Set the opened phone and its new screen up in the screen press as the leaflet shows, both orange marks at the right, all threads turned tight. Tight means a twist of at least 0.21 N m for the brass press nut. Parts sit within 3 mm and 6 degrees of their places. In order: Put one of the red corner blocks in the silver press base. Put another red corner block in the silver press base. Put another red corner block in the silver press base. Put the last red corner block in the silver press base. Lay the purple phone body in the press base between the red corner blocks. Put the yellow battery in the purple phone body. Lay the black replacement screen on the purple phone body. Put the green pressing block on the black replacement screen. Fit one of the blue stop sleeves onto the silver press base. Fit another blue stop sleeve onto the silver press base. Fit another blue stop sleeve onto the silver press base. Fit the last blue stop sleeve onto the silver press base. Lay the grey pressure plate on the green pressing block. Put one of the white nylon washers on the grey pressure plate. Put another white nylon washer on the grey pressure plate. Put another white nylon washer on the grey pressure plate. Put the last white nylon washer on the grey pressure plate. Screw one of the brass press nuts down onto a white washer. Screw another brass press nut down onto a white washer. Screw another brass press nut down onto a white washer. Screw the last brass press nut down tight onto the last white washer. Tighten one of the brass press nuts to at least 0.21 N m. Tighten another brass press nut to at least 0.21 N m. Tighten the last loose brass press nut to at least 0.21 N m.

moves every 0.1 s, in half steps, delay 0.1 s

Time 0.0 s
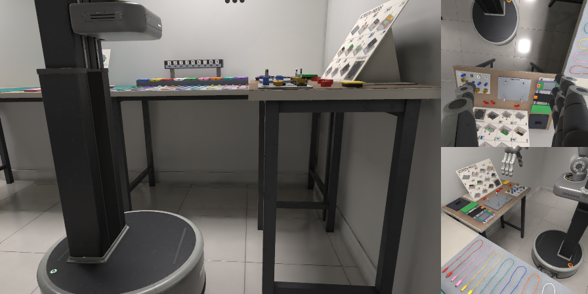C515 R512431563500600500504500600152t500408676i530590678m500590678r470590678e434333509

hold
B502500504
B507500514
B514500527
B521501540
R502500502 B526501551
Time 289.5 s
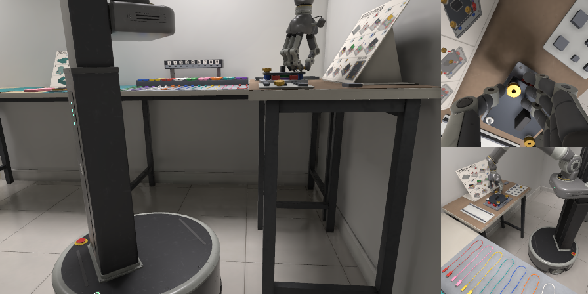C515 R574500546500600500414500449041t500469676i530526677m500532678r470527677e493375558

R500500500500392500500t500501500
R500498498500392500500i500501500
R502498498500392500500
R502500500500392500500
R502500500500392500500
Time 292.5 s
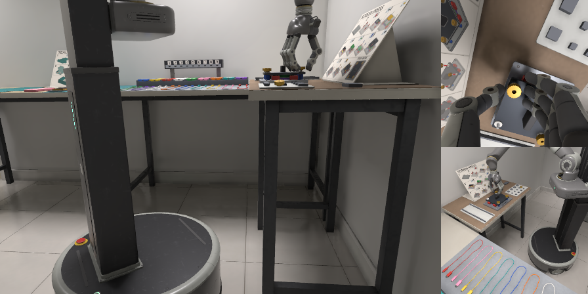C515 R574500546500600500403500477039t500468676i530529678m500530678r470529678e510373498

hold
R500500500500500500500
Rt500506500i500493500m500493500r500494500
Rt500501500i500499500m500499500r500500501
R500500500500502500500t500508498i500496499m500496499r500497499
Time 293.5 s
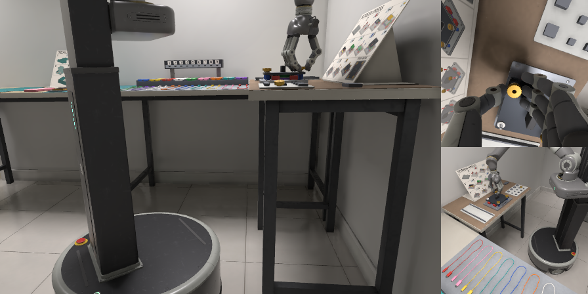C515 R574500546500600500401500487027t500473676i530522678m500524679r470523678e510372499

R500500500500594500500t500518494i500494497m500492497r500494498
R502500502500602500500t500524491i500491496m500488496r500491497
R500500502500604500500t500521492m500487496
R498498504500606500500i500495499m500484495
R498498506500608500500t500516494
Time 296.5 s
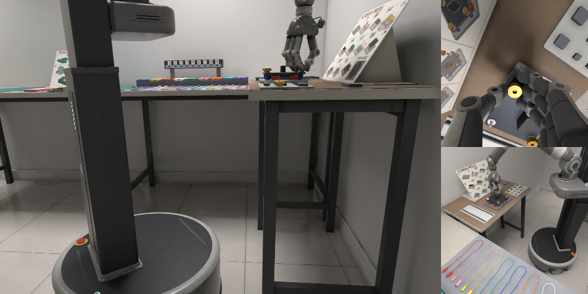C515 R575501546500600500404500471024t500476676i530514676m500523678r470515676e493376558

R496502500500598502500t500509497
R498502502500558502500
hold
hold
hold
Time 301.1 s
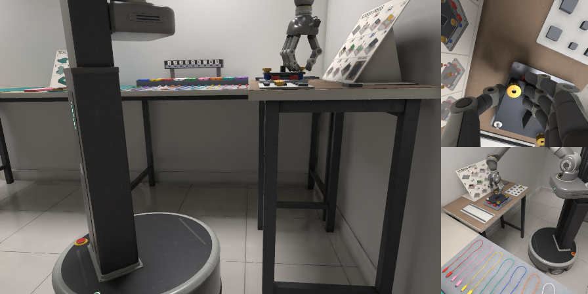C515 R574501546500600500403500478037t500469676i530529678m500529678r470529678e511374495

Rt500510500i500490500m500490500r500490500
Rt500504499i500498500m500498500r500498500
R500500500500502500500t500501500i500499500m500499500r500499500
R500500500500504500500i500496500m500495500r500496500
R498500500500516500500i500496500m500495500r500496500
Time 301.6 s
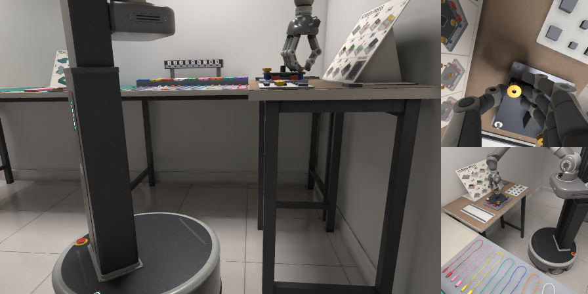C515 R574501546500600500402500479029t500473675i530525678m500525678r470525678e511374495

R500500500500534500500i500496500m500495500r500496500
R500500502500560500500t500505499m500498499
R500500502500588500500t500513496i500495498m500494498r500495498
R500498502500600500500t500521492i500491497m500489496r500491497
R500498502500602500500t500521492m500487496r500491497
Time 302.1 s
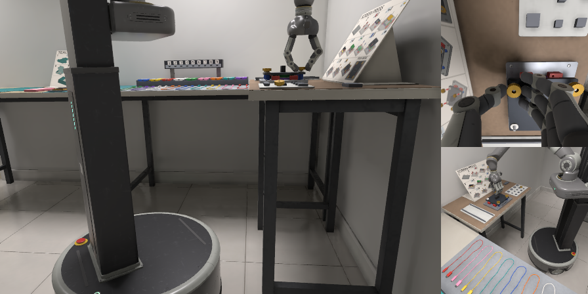C515 R574501546500600500403500525026t500474675i530520677m500523678r470520677e510372499

R498498502500606500500i500493498m500485495r500493498
R498498502500608500500t500517494m500484495e495490526
R498500504500606500500t500515495i500498500r500499500
R500500504500608500500t500513495i500501500m500484495
R500498504500608500500t500512496i500502501m500485496r500502501
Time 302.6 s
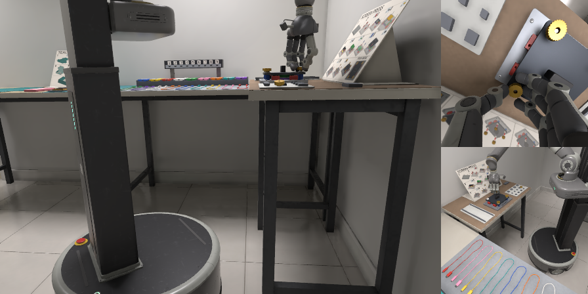C515 R574501546500600500470500595023t500478675i530510675m500524679r470510674e508369506

R500498504500608500500t500511496m500487496
R502500502500608500500t500510497i500502501r500503501
R502500502500608500500t500509497i500502501
R502500502500608500500
R504500500500608500500t500508497i500502500m500488496
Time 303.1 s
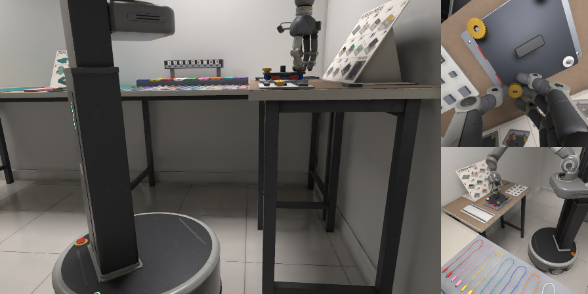C515 R574501546499600500568500573024t500477675i530513676m500524679r470513676e506367516

R504500500500610500500r500501500
R502500500498610500500i500501500
R502500498498608500500
R502500498500608500500t500511496i500499500
R502500496500608498500t500512496r500499500
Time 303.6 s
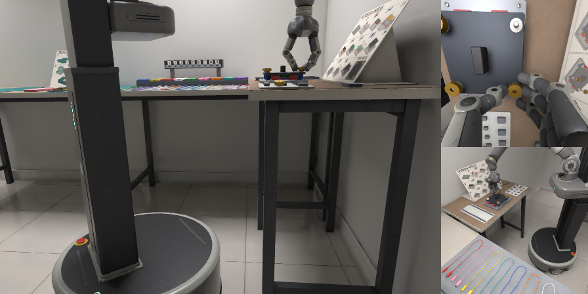C515 R574501546499600500597501478024t500476675i530514676m500523678r470514676e503367527

R500500496500608500500m500488496e488502533
R500500496500608500500
R500500496498608500500i500499500m500487496
R500500496498608500500
R498500496500608500500
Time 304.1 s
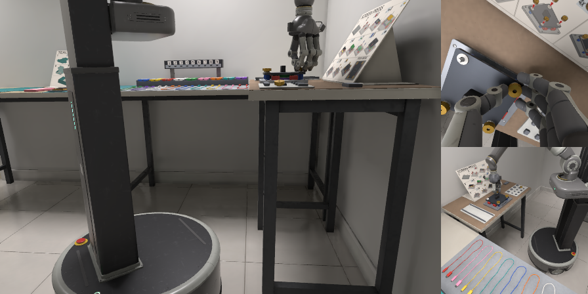C515 R574501546500600500529500404024t500476675i530513676m500523678r470513676e499368537

R498500496500608500500t500511496
R498500496500610500500e490514539
R496500496500608500500t500510497i500501501m500488497
R496502498500608502500
R496502498500608502500i500501500r500501501
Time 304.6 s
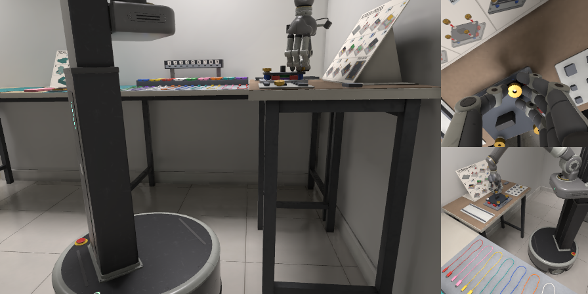C515 R574501546501600500432501427024t500476675i530513676m500523679r470513676e496371549

R496502500500608500500t500510497
R496502500498608500500t500509497m500489496
R496502500500608502500i500501500e488530541
R498502500500580502500m500489497
R498500500500534500500m500490497
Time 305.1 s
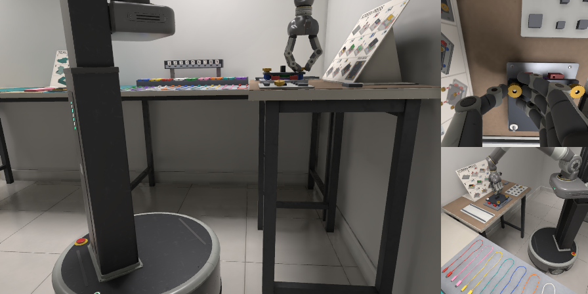C515 R574501546500600500403500523024t500476676i530514676m500523679r470514677e492378561

R498500500500506500500
hold
Rt500508498
Rt500504499m500495499
Rt500499500m500501500e498504508
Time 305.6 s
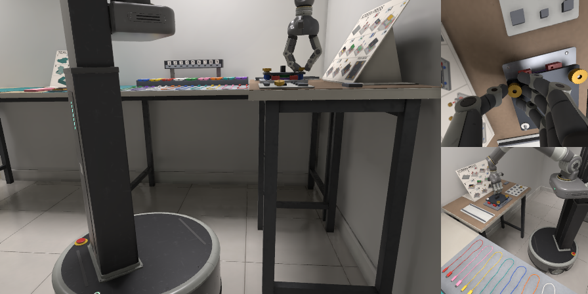C515 R574501546500600500407500538024t500476676i530515676m500523679r470514677e492380563

R498500500500490500500t500499500i500502500m500502500r500502500e495508512
R498498500500474500500t500497500i500503500m500503500r500504500e496502506
R498498500500448500500t500497500i500505500m500504500r500505500
R498498500500416500500t500493500i500511501m500506500r500511501
R500498498500396500500t500493499i500511501m500504499r500511501
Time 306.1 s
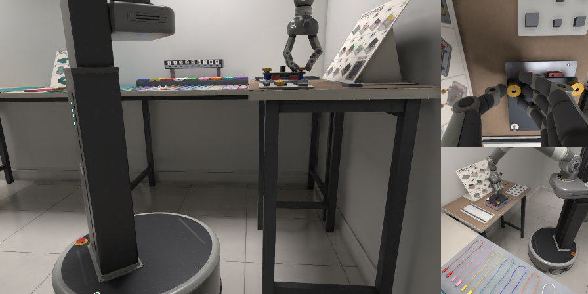C515 R574501546500600500400500507033t500471676i530518676m500527679r470518677e491380563

R500498498500392500500t500496499i500508501m500502499
R502498498500390500500t500500499i500504501r500505501
R502500500500392500500t500502501i500502501
R502500500500392500500t500502501
R500498500500392500500i500501500
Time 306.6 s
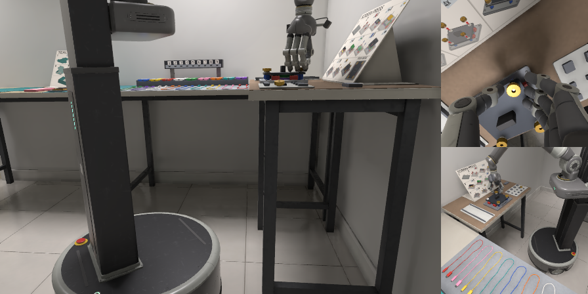C515 R574501546500600500444500417039t500468676i530529678m500530678r470529678e495372551

R500498500500392500500
R500500498500392500500
R502500500500392500500e515486449
R502498500500392500500
R500498500502392500500
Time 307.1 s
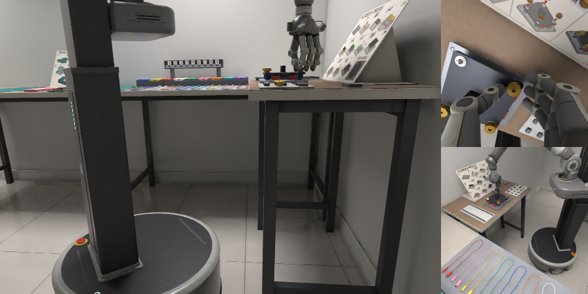C515 R574500546500600500545499411038t500469676i530529678m500530678r470529678e499368539

R500500500502392500500
R500500500500392500500
R500500500500392500500
R500500502500392500500
R500500500500392502500
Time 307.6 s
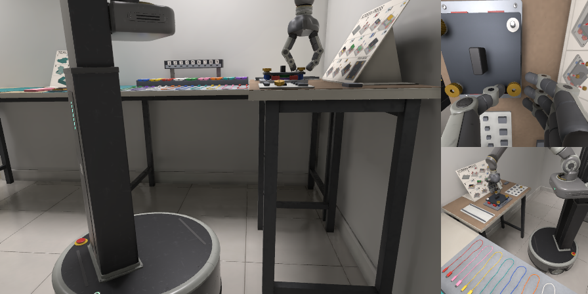C515 R574500546500600500600500495038t500469676i530529678m500530678r470529678e502366527

R500500500498392502500
R500500500500392500500
R498500502500392500500
R498500500500392500500
R498500500500392500500
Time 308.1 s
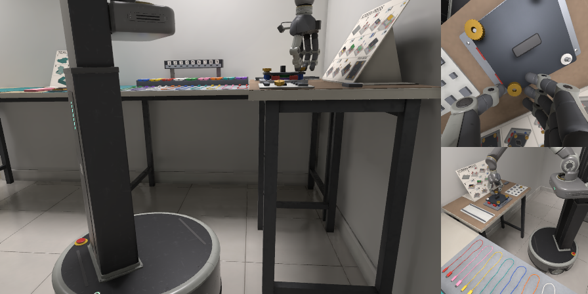C515 R574500546500600500554500584038t500469676i530529678m500530678r470529678e505367518

R500500500500392500500
R500498500500392500500
R500498500500392500500
R498500500500392500500
R498502500500394500500
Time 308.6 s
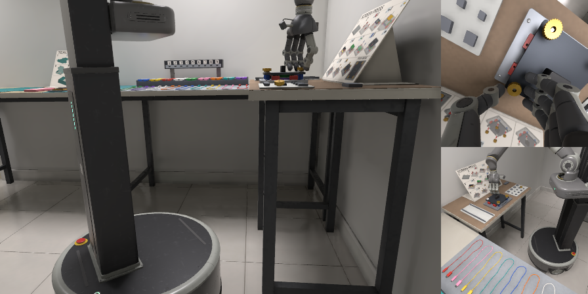C515 R574500546500600500454500589038t500469676i530529678m500530678r470529678e507368508

R500500500500398500500
R500500498500398500500
R500502498500396500500e512520459
R498504500500396500500e520536435
R500502498500414500500e520544429
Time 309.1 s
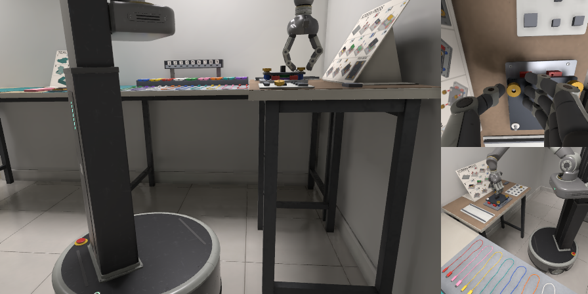C515 R574500546500600500400500508038t500469676i530529678m500530678r470529678e510372499

R502500498500456500500
R500500502500488500500
hold
hold
R500500498500502500500t500506500i500494500m500493500r500494500
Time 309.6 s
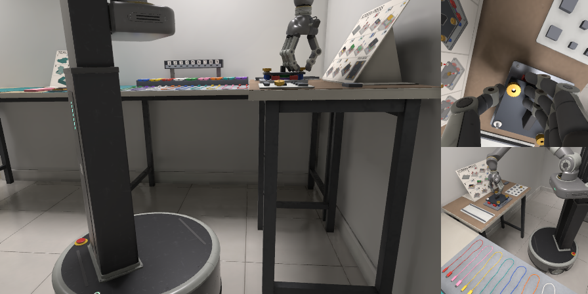C515 R574501546500600500403500477038t500469676i530529678m500530678r470529678e513378490

Ri500490500m500489500
R500500500500502500500t500506500i500495500m500495500r500494500
R500500500500506500500t500501500i500495500m500495500r500494500
R500500500500520500500t500505498i500499499m500498499r500498499
R500500500500538500500t500513496i500495499m500493498r500495498
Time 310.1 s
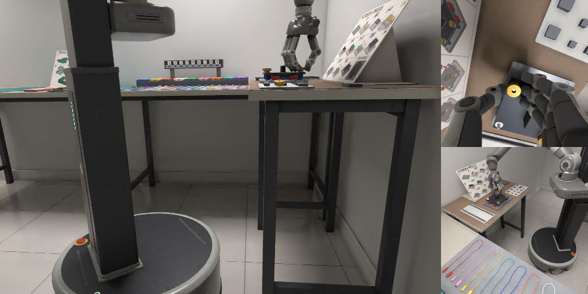C515 R574501546500600500402500482027t500473676i530521678m500523678r470522678e512378490

R500500500500564500500t500520492i500492497m500490496r500493497e493482526
R498500500500588500500t500519492m500489496r500493497e487470549
R498500502500600500500t500518493i500494498m500487496r500494498
R496498502500602500500t500516495r500497500
R496498502500604500500t500515495i500499500r500499500
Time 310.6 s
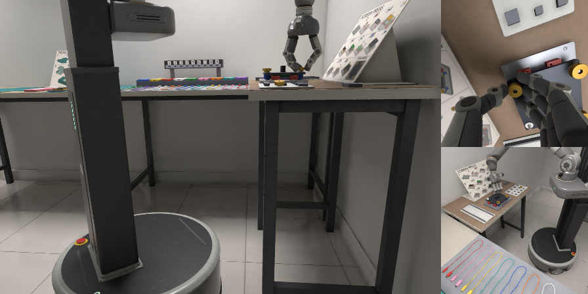C515 R574501546500600500416500554023t500477675i530513675m500524678r470513675e511373498

R498500502500604500500t500513495
R498498504500604500500t500512496i500502501m500487496r500501501
R498498504500606500500t500510496m500488496r500502501
R500500504500608500500t500510497i500502501r500502501
R500500504500610500500t500509497
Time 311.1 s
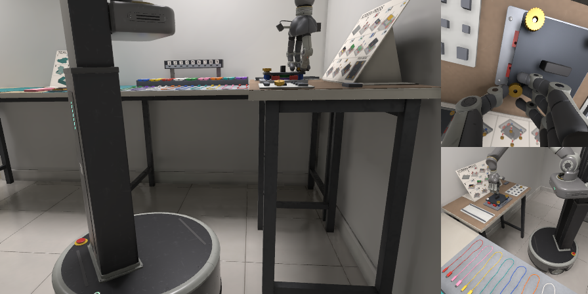C515 R574501546500600500501500600024t500477675i530514676m500524678r470514676e508369506

R502498502500608500500i500502501m500488497r500502501
R502500502500608500500t500509497m500489497r500502500
R502500502500608500500
R502500500500608500500t500508497r500501500
R504500500500610500500
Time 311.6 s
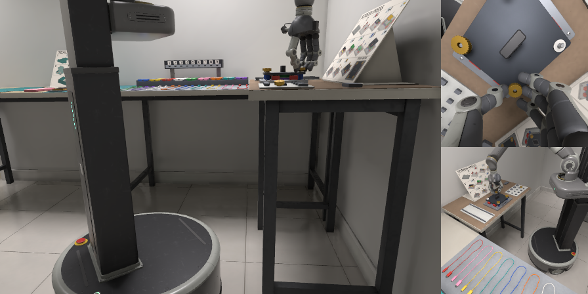C515 R574501546499600501587500549024t500477676i530515677m500524678r470516676e506367516

R504500498498608500500t500509497
R502500498498608500500
R502500498500610498500
R502500496500608498500
R500500496500608500500
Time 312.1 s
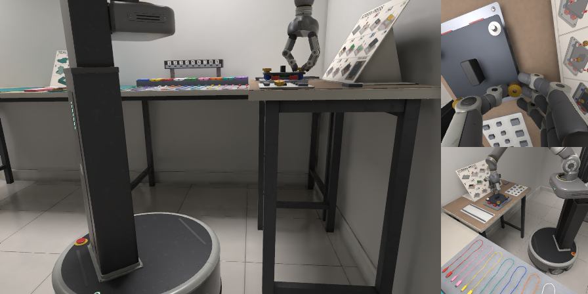C515 R574501546500600501586500448024t500476676i530515677m500523678r470517676e502366527

R500500496500608500500
R500500496500610500500
R498500496500610500500e490506535
R498500496500608502500
R498500496500608502500
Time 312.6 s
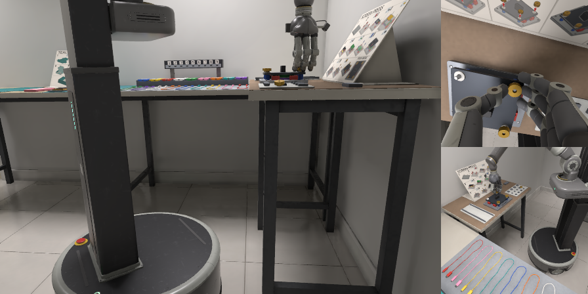C515 R574501546500600501498501400024t500476676i530515677m500523678r470517676e499367538

R498500496498608500500
R496500498498608500500
R496500498500608500500
R496502498500610500500
R496500498500610502500
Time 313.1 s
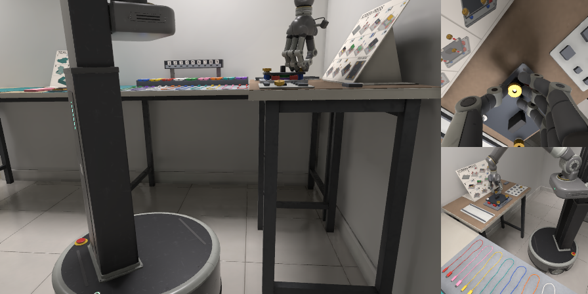C515 R574501546501600500412501452024t500476676i530515677m500523678r470517676e496371550

R496500498500608502500e490524539
R496502500500608500500
R496500500500580500500
R496500500500534500500
hold
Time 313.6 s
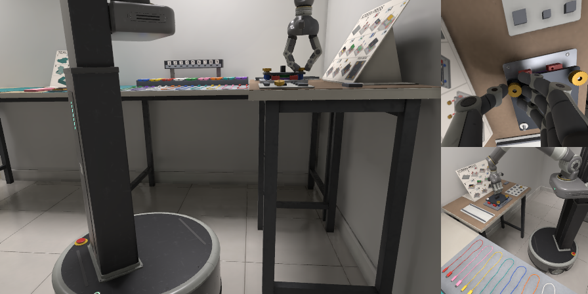C515 R574501546500600500407500537024t500476676i530515677m500523678r470517676e492378561

hold
hold
R496500500500500502500t500505499m500495499
Rt500499500m500501500e497508510
R496498500t500498500i500502500m500502500r500502500
R496494502t500497500i500504500m500503500r500503500e493508514
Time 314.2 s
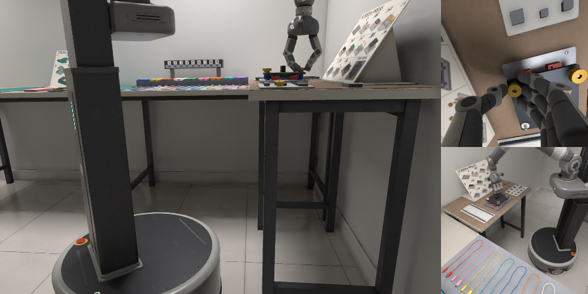C515 R574501546500600500407500538026t500475676i530515677m500524679r470517676e492379562

R498486500t500497499i500505500m500504500r500505500e489504513
R498478500t500495500i500510501m500505500r500509501e489498509
R500472498t500495499i500509501r500509501e487496509
R500474500t500497500i500508501r500507501e489498509
R500484500t500499500r500504501
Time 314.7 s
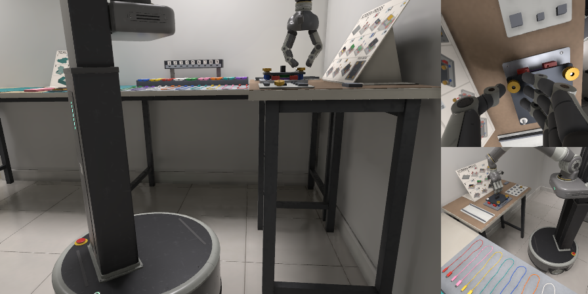C515 R574496546500600500407500538037t500469676i530525677m500529679r470525677e489379565

hold
hold
hold
R493502486498482500500m500498499
R484502465498460500500t500504499i500499500m500497499r500499500
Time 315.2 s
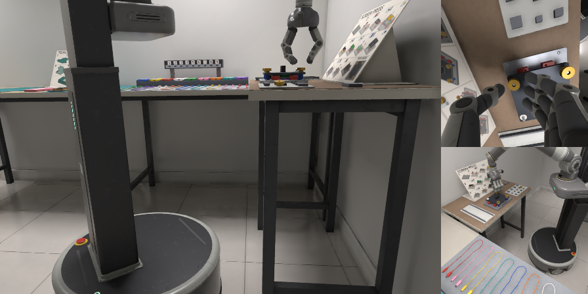C515 R574494546500600500407500538039t500468676i530529678m500530679r470529678e489379565

R472502438498436500500t500502500m500498500
R463502420496414498500t500503499m500498500
R457502411496404498500t500499500i500501500m500501500r500501500
R455502411496402498500t500500501i500500501m500501500r500500501
R457504413496404498500r500500501
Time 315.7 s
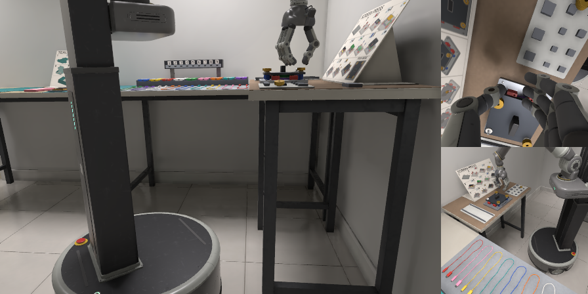C515 R566495528502600498404501472034t500470675i530528678m500527678r470528678e489366553

R459504415496406498500i500499500r500499500
R459504417496410496500
R461504420498414496500
R462502422500416498500t500500499
R464502424500420498500e494474399
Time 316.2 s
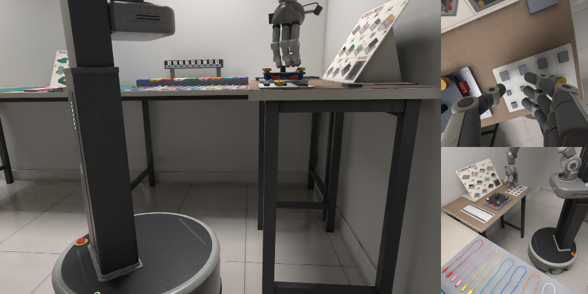C515 R554496505508600499462502408035t500470676i530528678m500528678r470527678e488353528

R466504428500422496500
R468504432500424496500
R468504432502428498500
R472508436502432498500
R479518451502448498500
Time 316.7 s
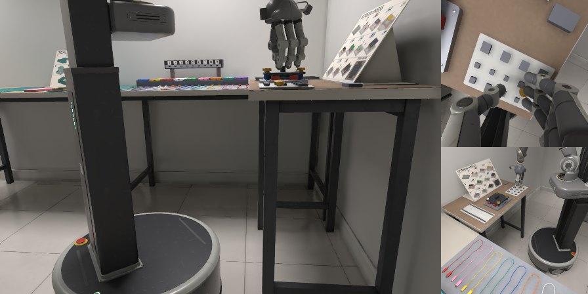C515 R545497485509599506535503406035t500470676i530528678m500528678r470527678e485348502

R486524469502468500500
R493516488500484500500
hold
hold
hold
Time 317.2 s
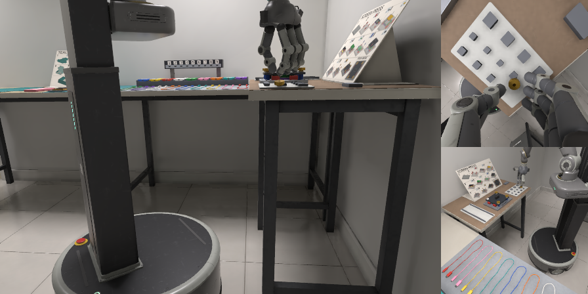C515 R541501478508599510560503420035t500470676i530528678m500528678r470527678e486350493

hold
hold
hold
R502502500494506502500t500498500i500502500m500501500r500502500
R502506502490514503500
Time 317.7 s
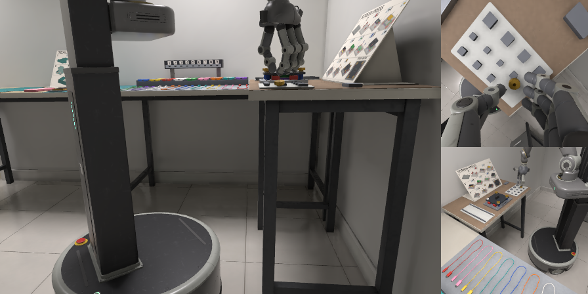C515 R541501477507599509559503420035t500470676i530528678m500528678r470527678e486350493

R502508506486516505500m500501500
R500510504486516505500
R502516502486516503500
R502524502488514503500
R500528502
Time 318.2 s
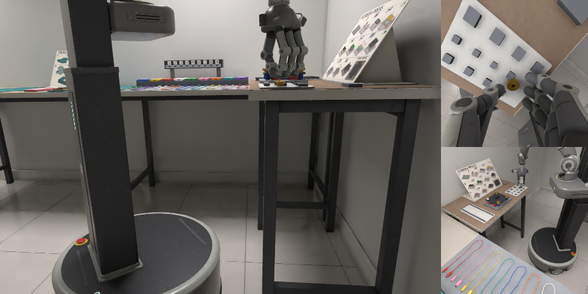C515 R542505478504600496547494412038t500468676i530529678m500529678r470529678e491352504

R500526500498502502500
R500516498
hold
hold
hold
